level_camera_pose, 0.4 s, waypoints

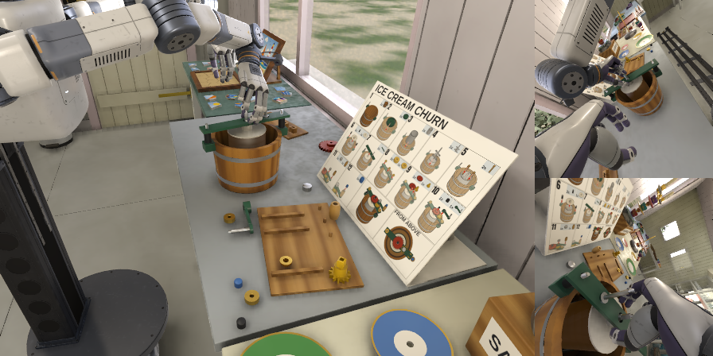R -50 379 917, -29 92 -27, 46 -12 -88, 44, tips 15 17 124, 23 76 126, 6 76 125, -10 41 62, -22 40 55. L -147 330 1126, 0 100 0, -61 0 79, 35, tips 15 -22 125, 24 -72 126, 6 -71 125, -10 -40 66, -21 -39 60. Base. Camera 1341, 0 53 85, 100 0 0
R488595479471592473546488412044t500500500i500500500m500500500r500500500l500500500 L463582531500600500439500579035t500500500i500500500m500500500r500500500l500500500 B500500500

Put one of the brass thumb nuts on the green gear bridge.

R487587479499600499543500410044r500500503l500500503
